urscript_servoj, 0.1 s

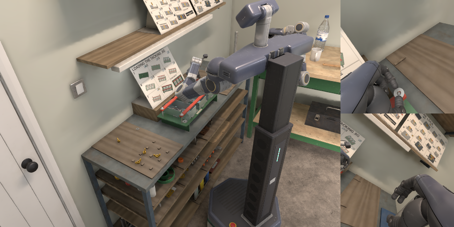R joints 96 54 -21 112 95 -100 -19, 330 -430 398, 47 13 -87, 85 23 48, 30, tips 15 24 125, 24 69 125, 6 69 125, -10 40 66, -21 40 59. L joints 2 59 -59 63 30 -59 62, 633 -87 149, 2 -41 -91, -100 -4 0, 7, tips 17 -31 107, 18 -61 109, 7 -45 63, -10 -43 56, -22 -41 51. Torso joints 667. Base. Camera -739 981 1038, 71 -42 -57, -55 -83 -7
servoj([1.6753, 0.9359, -0.3582, 1.9527, 1.6623, -1.7377, -0.3288]) # right
rq_move(175) # right
set_thumb([0.015, 0.024, 0.125]) # right
set_index([0.024, 0.069, 0.125]) # right
set_middle([0.006, 0.069, 0.125]) # right
set_ring([-0.010, 0.040, 0.066]) # right
set_little([-0.021, 0.040, 0.059]) # right
servoj([0.0407, 1.0216, -1.0261, 1.1056, 0.5256, -1.0364, 1.0878]) # left
rq_move(236) # left
set_thumb([0.017, -0.031, 0.107]) # left
set_index([0.018, -0.061, 0.109]) # left
set_middle([0.007, -0.045, 0.063]) # left
set_ring([-0.010, -0.043, 0.056]) # left
set_little([-0.022, -0.041, 0.051]) # left
set_torso([0.667])
set_base([0.000, 0.000, 0.0000])

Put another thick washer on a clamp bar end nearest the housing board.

set_ring([-0.010, 0.040, 0.065]) # right
set_little([-0.021, 0.040, 0.060]) # right
servoj([0.0372, 1.0185, -1.0256, 1.0922, 0.5248, -1.0240, 1.0836]) # left
rq_move(255) # left
set_thumb([0.017, -0.038, 0.103]) # left
set_index([0.020, -0.051, 0.103]) # left
set_little([-0.021, -0.041, 0.052]) # left
set_base([0.000, 0.000, 0.0001])
